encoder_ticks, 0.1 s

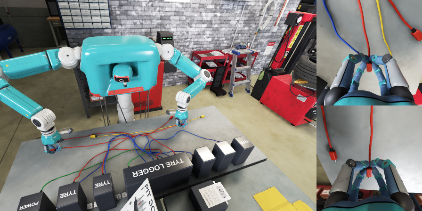R joints 36 86 -71 124 64 -63 92, 292 -420 878, 0 -7 -100, 78 -62 4, 12, tips 0 -9 120, 10 0 120, 0 16 122, -15 0 122. L joints 21 59 -45 126 50 -92 85, 310 310 873, 3 7 -100, -89 -44 -6, 11, tips 0 9 121, 8 0 119, 0 -16 123, -15 0 123. Torso joints 544. Base. Camera 960 -128 1591, -74 30 -60, 34 94 6
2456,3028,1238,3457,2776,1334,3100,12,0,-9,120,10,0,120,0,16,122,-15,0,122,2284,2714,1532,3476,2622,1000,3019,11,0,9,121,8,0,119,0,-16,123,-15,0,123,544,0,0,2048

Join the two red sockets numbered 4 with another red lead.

2514,2986,1252,3488,2789,1254,3061,0,0,0,115,-5,0,112,0,-5,111,6,0,110,2331,2723,1537,3478,2665,981,2948,0,0,0,115,-5,0,111,0,6,111,7,0,110,544,0,0,2048
